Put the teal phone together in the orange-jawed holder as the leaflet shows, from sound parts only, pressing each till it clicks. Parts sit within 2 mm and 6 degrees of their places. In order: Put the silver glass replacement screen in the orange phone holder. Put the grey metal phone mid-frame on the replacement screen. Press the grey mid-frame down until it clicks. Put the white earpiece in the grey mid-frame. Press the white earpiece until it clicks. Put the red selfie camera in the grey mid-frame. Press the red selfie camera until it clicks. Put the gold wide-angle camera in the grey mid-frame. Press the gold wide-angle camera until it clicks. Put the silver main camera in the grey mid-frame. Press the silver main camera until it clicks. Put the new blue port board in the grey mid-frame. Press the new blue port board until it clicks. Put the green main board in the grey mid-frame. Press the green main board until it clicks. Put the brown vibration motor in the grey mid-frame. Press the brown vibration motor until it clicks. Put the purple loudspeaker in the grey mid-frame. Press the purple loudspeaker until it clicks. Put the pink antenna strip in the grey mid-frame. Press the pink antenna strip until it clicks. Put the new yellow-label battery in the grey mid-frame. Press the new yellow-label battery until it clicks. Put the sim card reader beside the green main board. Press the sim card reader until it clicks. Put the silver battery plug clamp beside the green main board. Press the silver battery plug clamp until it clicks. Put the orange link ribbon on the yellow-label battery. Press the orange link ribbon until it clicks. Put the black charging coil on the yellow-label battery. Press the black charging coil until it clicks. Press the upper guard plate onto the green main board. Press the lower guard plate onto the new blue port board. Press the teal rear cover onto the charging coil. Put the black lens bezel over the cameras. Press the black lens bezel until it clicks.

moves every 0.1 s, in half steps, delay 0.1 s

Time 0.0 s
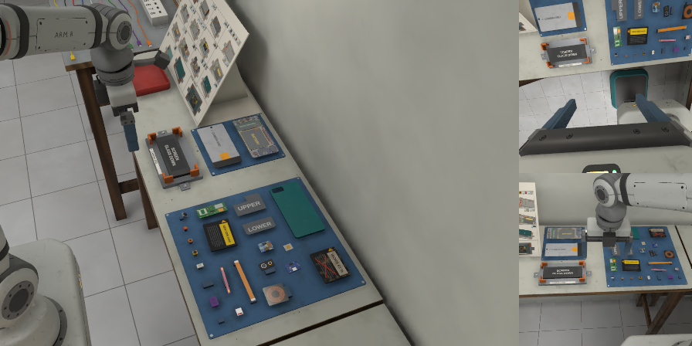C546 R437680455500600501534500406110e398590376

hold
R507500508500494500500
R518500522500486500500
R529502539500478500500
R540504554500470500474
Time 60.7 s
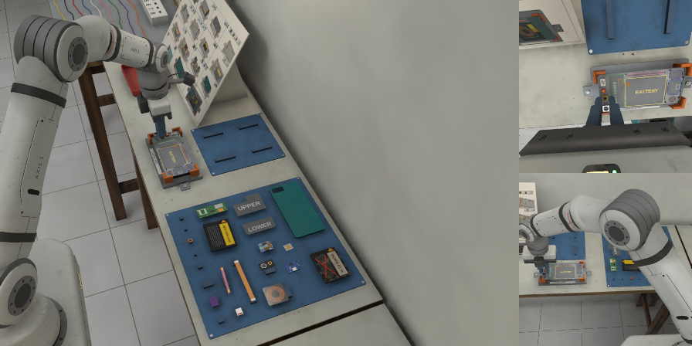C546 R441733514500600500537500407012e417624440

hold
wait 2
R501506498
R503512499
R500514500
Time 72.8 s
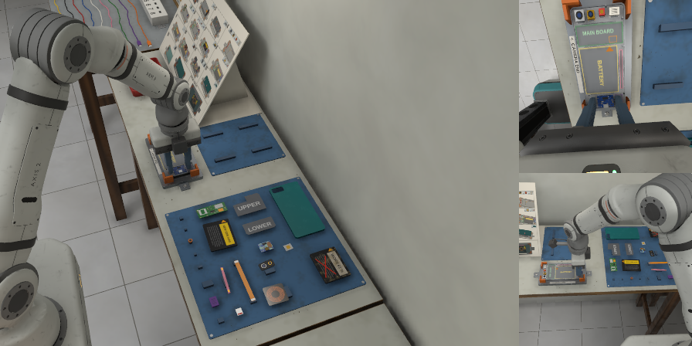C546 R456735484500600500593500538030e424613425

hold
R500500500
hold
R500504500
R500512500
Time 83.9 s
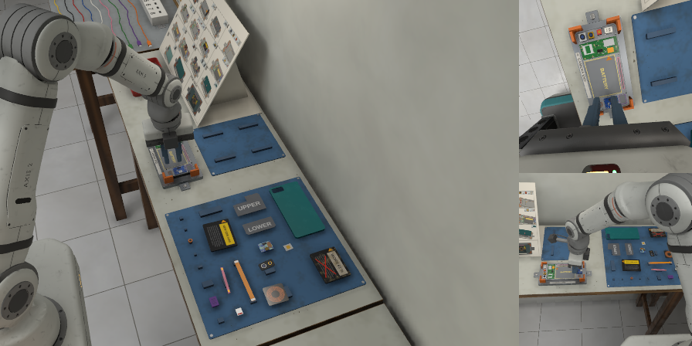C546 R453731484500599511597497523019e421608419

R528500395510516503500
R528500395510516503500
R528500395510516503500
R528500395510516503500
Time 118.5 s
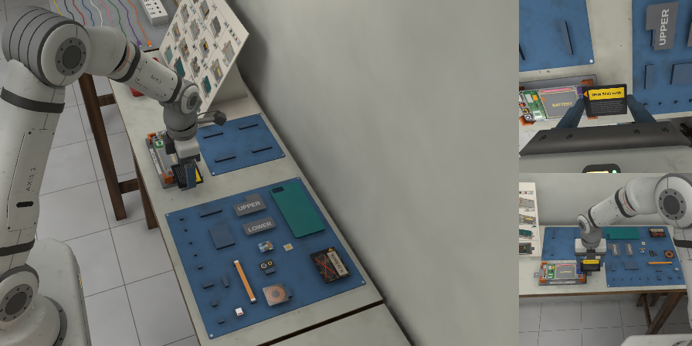C546 R460730477500600499536499407078e425608418

R452502590502498501500
R457508577500498500500
R472514551500498500500
R486516524
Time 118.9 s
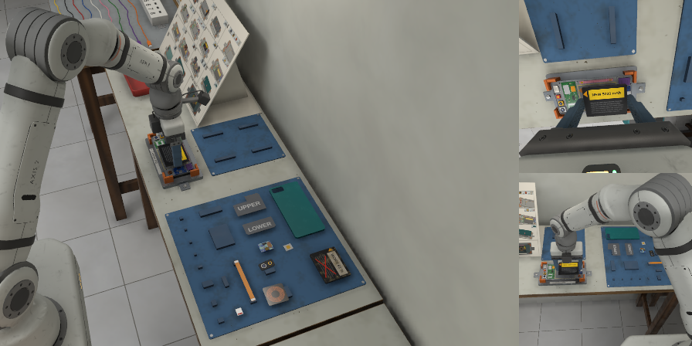C546 R450731494500600499537499407078e422614428

R496510507
R499504502
hold
hold
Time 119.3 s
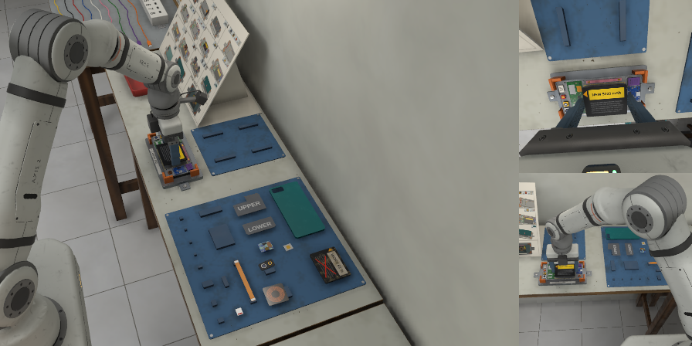C546 R450733496500600500537500407078e421616431

hold
R500506500
R500512500
R500512500
R500508500
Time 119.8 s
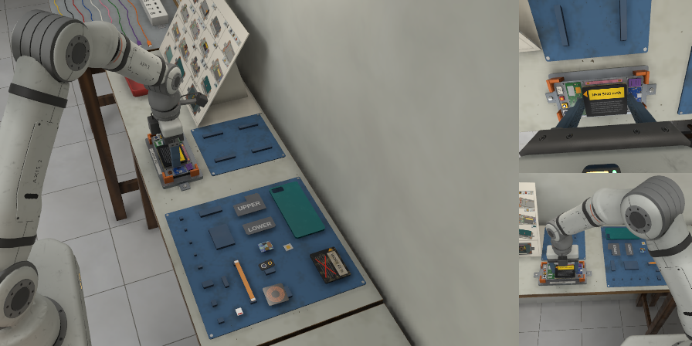C546 R450735496500600500537500407078e422617432

hold
R500502500500500500510
R500500500500500500505
hold
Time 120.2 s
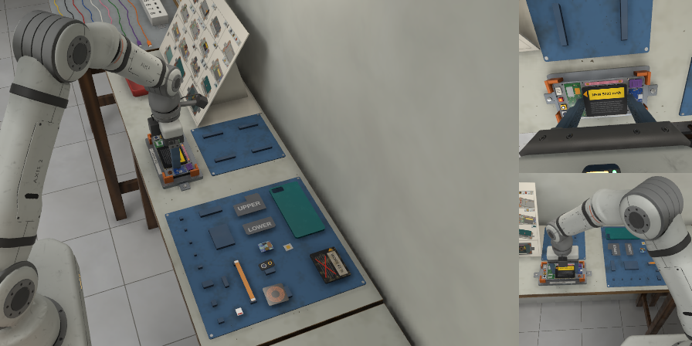C546 R450736496500600500537500407079e422617432

hold
hold
R498492499
R498484499500500500467
R500486500
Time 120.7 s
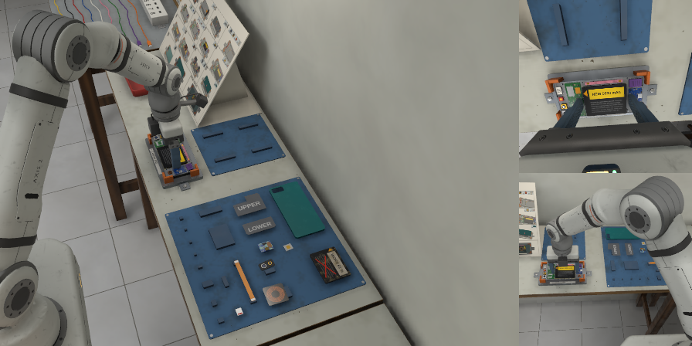C546 R449735496500600500537500407079e422617432

hold
R500500500
hold
hold
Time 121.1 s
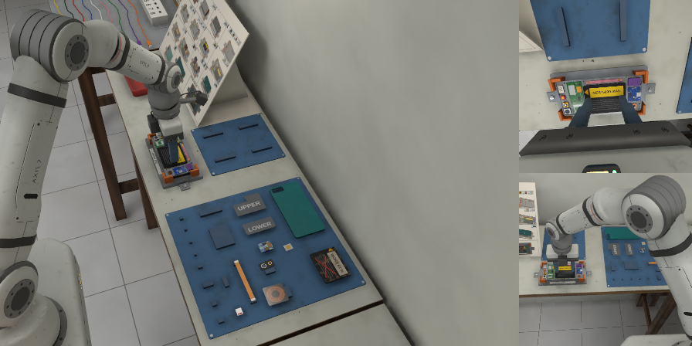C546 R450734496500600500537500407050e421616431

hold
R500508500
R500516500
R500518500
R500516500
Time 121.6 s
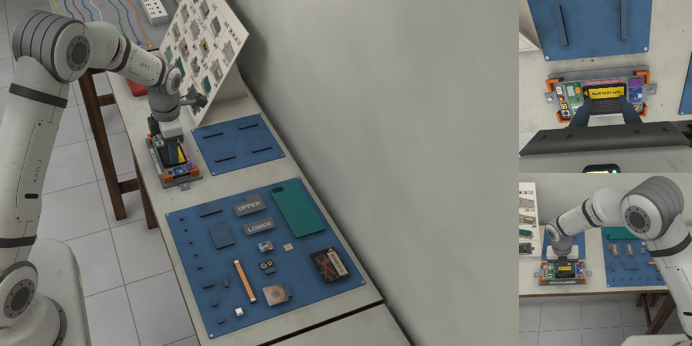C546 R449735496500600500537500407050e422617432

R500522500
R502524501500500500500
hold
R502526501
hold
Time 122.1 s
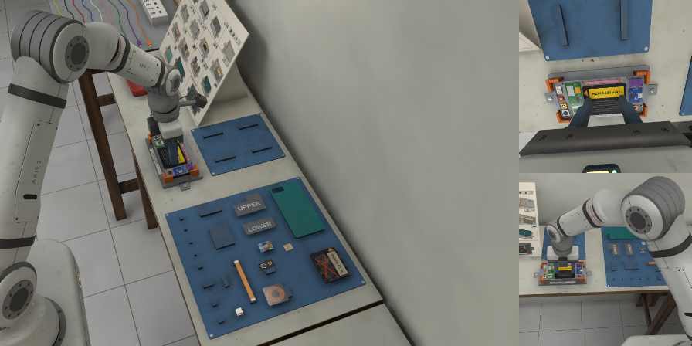C546 R449736496500600501537501407050e422617432

hold
R502510501
R502496501
R506480496500496500500
R513468487500490500500
R531474469500478500500
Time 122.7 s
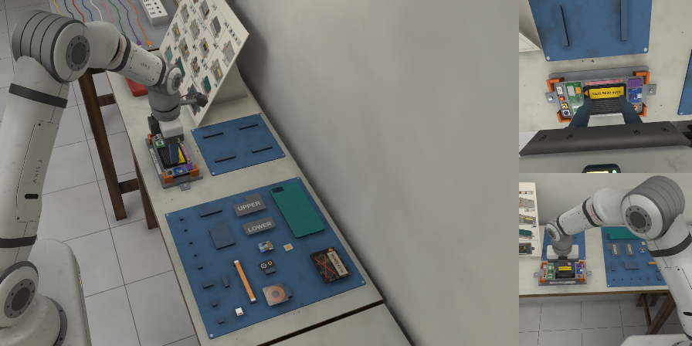C546 R450735496500600500538500407050e422616431

R550486454500468500477
R562496444500464500500
R561498441500462500500
R560500443500462500500
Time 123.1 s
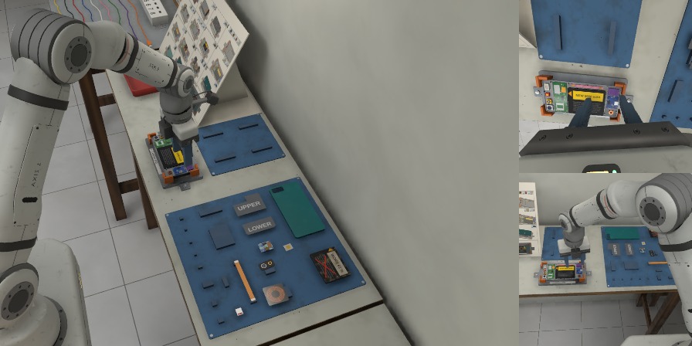C546 R459730487500600500556500417049e425613425

R560500443500462500500
R560500443500462500500
R560500443498462499500
R560500443498462499500
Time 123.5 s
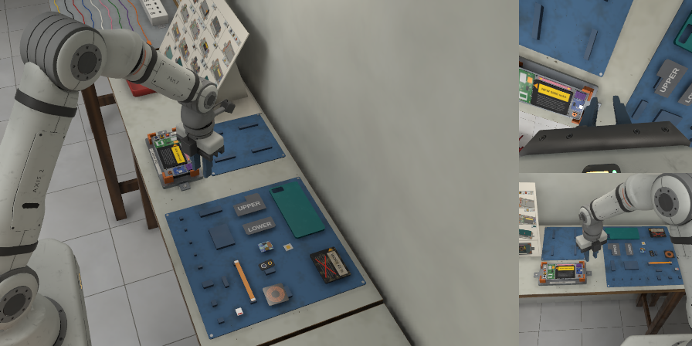C546 R472730475499600501577501437027e431611418

R559500445500462500500
R560498443500462500500
R560498443501462498500
R560500443501462498500
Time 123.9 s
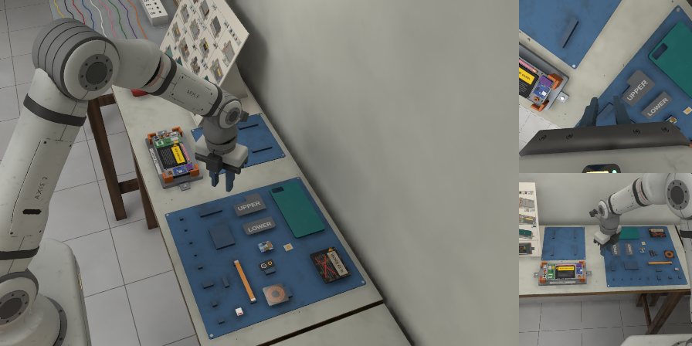C546 R485730463499600500592501461027e437611413

R560500443500462500500
R560500443500462500500
R560500443498462499500
R560500443498462499500
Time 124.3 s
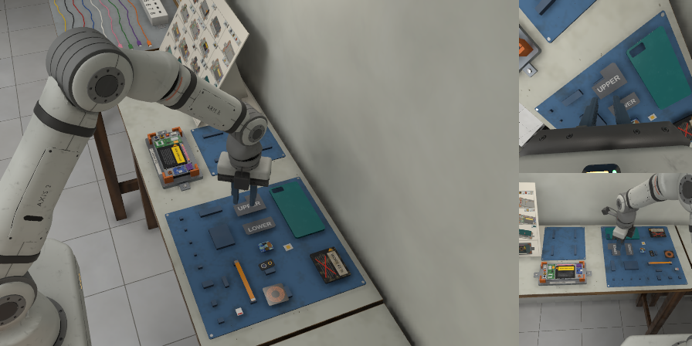C546 R498730451499600501599501488027e443611407

R561500446500462500500
R560502443500462500500
R559504445500462500500
R556514447500464500500
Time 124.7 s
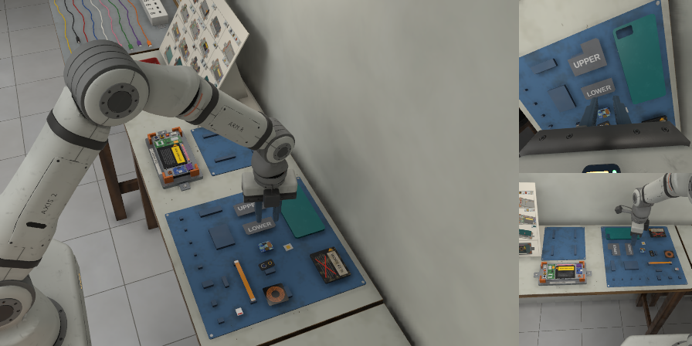C546 R511731438499600500599501516027e450613402

R550524454501468498500
R531526469501476498500
R513522487498486499500
R504514497
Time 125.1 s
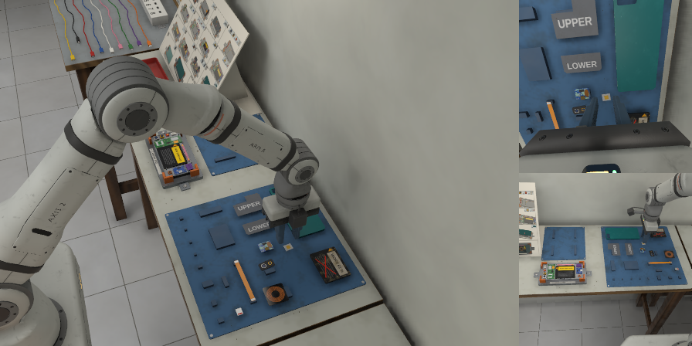C546 R521734429500600501593500537027e457617398

hold
hold
hold
hold
hold
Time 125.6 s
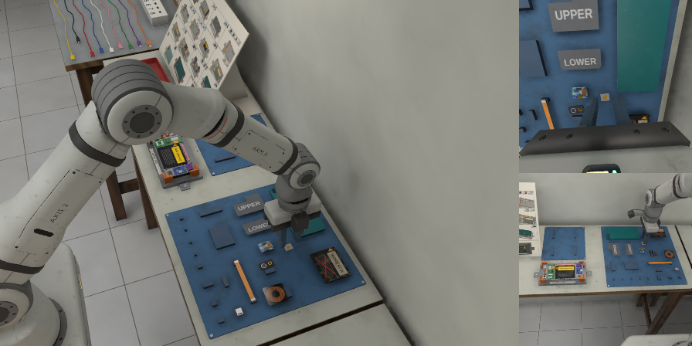C546 R522737428500600500591500541027e458618399

R498510499500498500500
R498522499500496500500
R498522499
R500514500
R500510500
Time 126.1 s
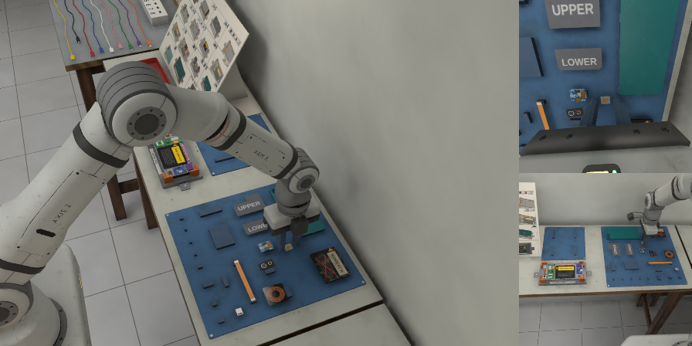C546 R522740428500600499591501542027e459620399

R500508500
hold
hold
R500504500500500500486
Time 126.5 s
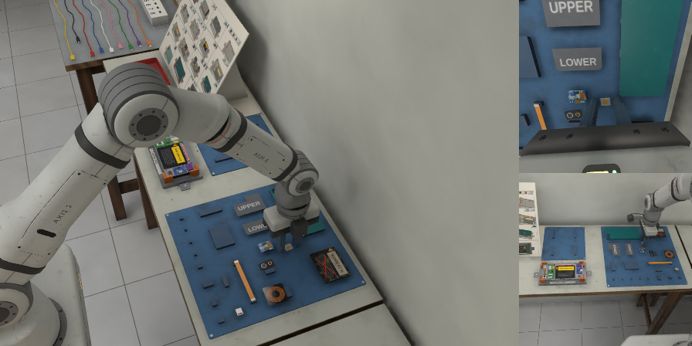C546 R522741428500600500591500542027e460620399

hold
hold
hold
hold
hold
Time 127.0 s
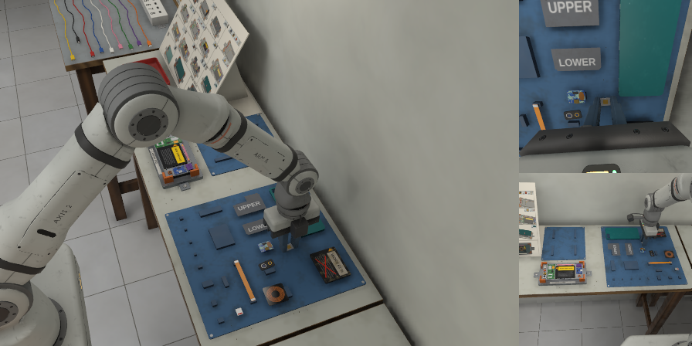C546 R522741428500600500591500542017e460620399

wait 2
R497484501
R491464504
R474450525
R453450546
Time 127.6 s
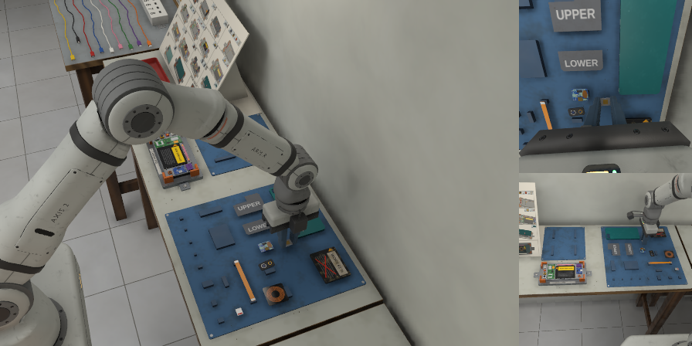C546 R520736429500600500591500542017e458618399

R436466564500502500500
R426484572
R421496577
R421498577
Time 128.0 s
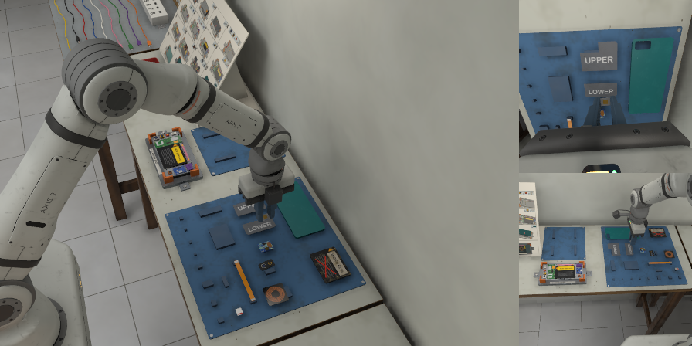C546 R506731443500600500591500542017e448613403

R421500577502502501500
R421500577
R421500577500502500500
R422498575500502500500
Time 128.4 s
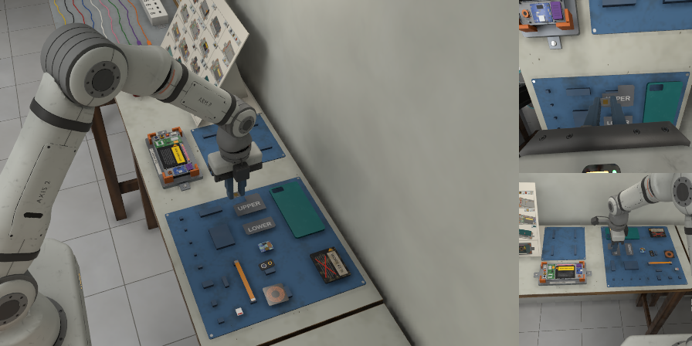C546 R490731460500600500591500541017e440611411

R422500575
R423500578
R423500578502502501500
R421500577
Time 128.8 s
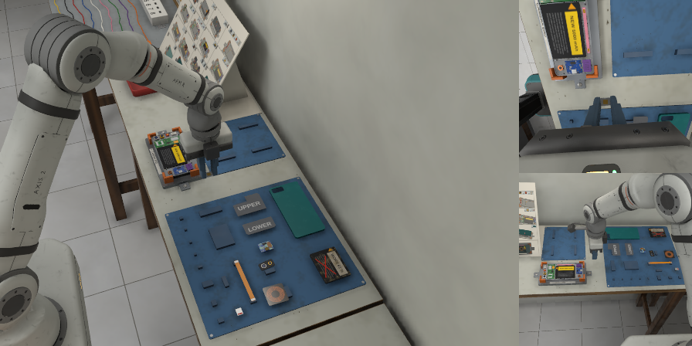C546 R473730476500600500592500540017e432612418

R421500577500502500500
R421500577
R423498578499502502500
R424500576
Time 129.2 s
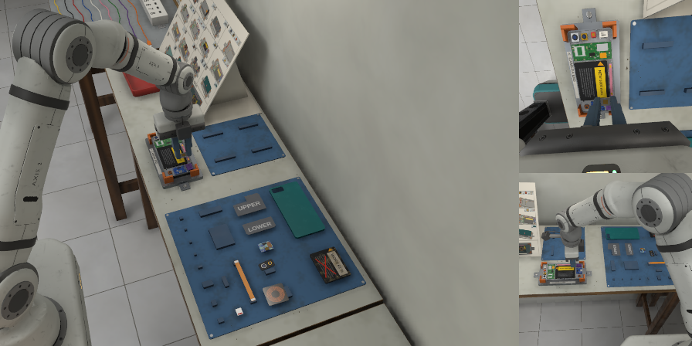C546 R456730493501600499592500538017e424614427

R429504570502502501500
R439508559
R461512538
R479518519
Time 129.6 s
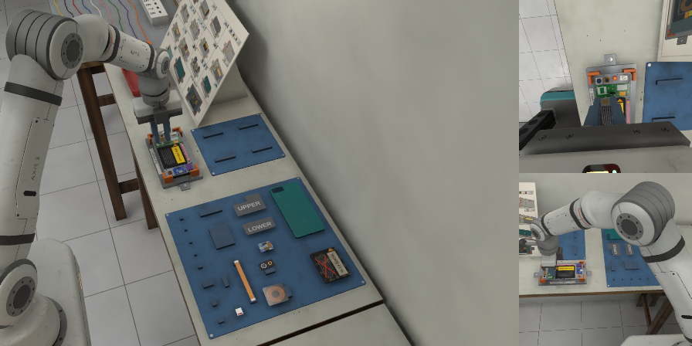C546 R443731506500600500593500537017e418618435

R494512508
hold
hold
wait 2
R501506498
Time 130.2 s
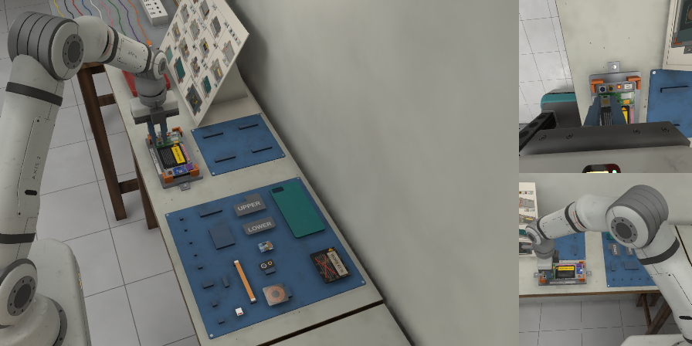C546 R440734509500600500593500537017e417620437

R500510500
R500510500
R500506500
R498504499
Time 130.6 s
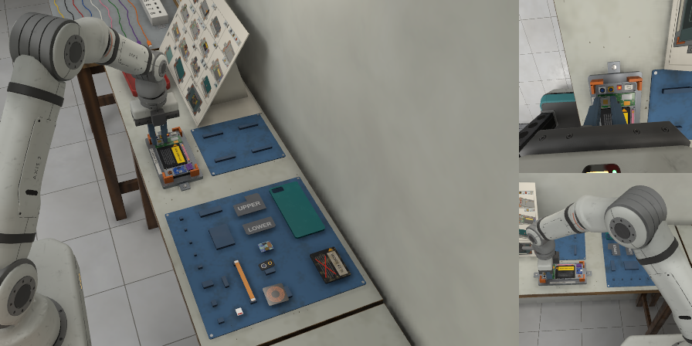C546 R440735509500600500593500537017e417621438

R500502500500500500510
R500500500500500500505
hold
hold
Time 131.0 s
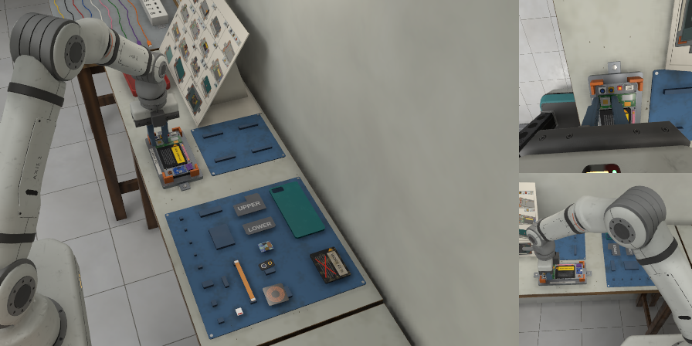C546 R440736509500600500593500537026e417621438

hold
hold
hold
R500492500
R500486500500500500478
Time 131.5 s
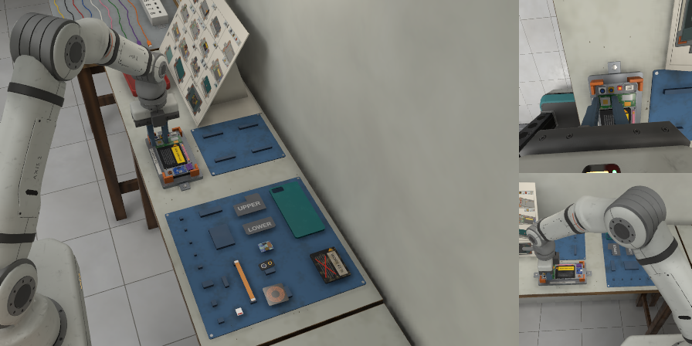C546 R440736508500600500593500537022e417621438

R500488500
hold
hold
hold
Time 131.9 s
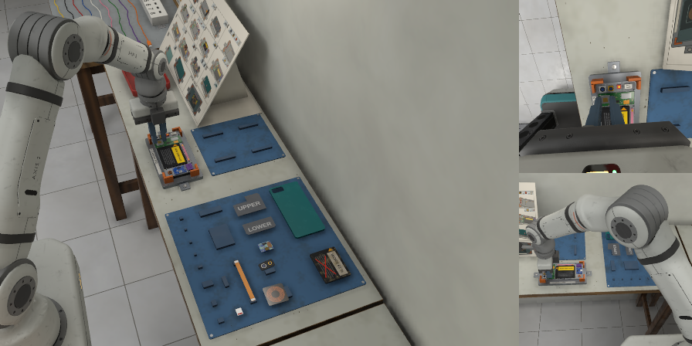C546 R440734509500600500593500537009e417620437

hold
hold
R500508500
R500514500
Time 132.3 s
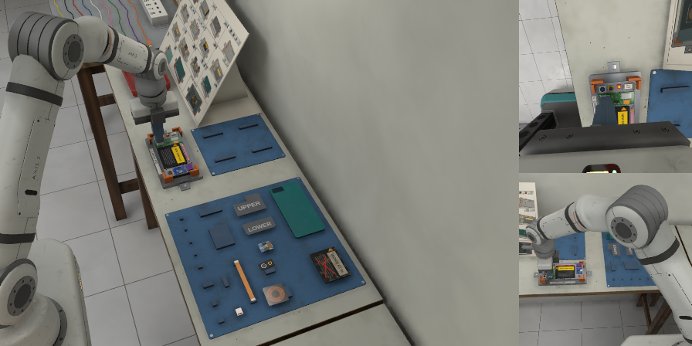C546 R440734509500600500593500537000e417620437

R500516500
R500512500
R500514500
R500518500
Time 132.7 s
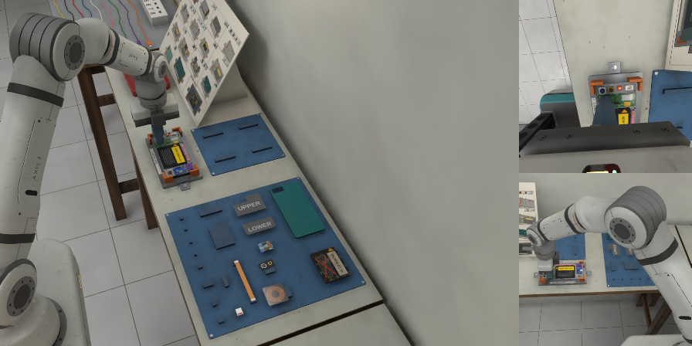C546 R440736509500600501593500537000e417621438

hold
R500520500
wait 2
R500508500
R501496498
R502480492
R508466479
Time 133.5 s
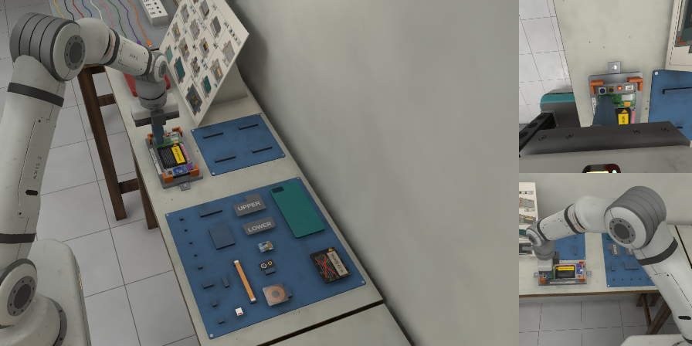C546 R440736509500600500593500537000e417621438

R522472451
R537486422500500500521
R544496403
R545498397
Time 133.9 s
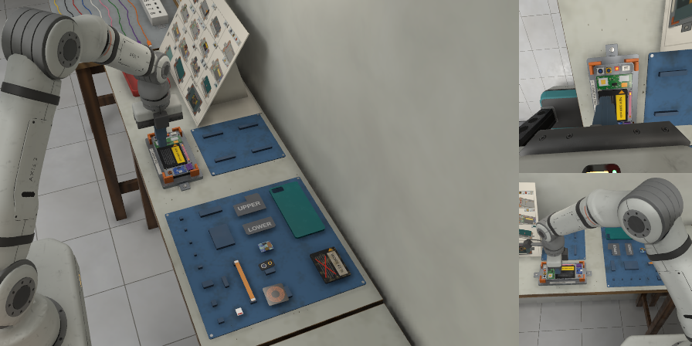C546 R445731499500600500593500537000e418615431

R546500395
R548500396
R547500398
R546500400
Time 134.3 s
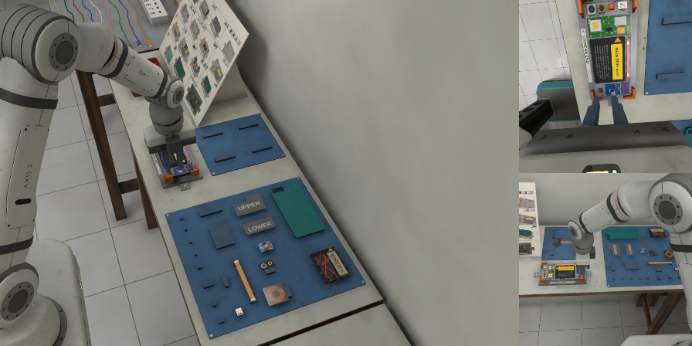C546 R453731479500600501593500537021e422607418

R547498398
R547498398
R545500397
R545500397
